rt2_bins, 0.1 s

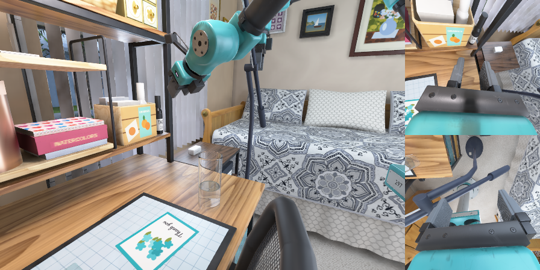R 610 -256 266, 0 0 -100, 0 -100 0, 94. L 804 19 178, 71 -46 -54, -45 -88 15, 34. Camera 532 526 189, 34 -90 -26, -93 -36 2

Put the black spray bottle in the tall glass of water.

0 128 128 128 128 128 128 0 141 118 126 125 114 128 164
